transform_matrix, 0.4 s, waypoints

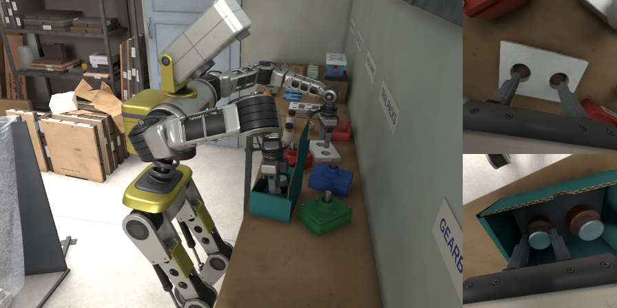R 350 8 71, 14 -1 -99, 9 100 0, 36. L 483 459 57, 0 0 -100, -32 95 0, 68. Base. Camera 465 -952 718, -23 85 -47, 96 27 1
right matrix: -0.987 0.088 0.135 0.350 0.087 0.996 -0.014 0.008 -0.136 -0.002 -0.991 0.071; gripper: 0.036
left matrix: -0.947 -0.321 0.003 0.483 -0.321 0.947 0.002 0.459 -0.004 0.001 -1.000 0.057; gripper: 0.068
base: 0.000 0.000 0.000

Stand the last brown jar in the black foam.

right matrix: -0.987 0.089 0.135 0.349 0.088 0.996 -0.013 0.008 -0.135 -0.001 -0.991 0.079; gripper: 0.050
left matrix: -0.950 -0.313 0.003 0.484 -0.313 0.950 0.002 0.461 -0.004 0.001 -1.000 0.032; gripper: 0.064
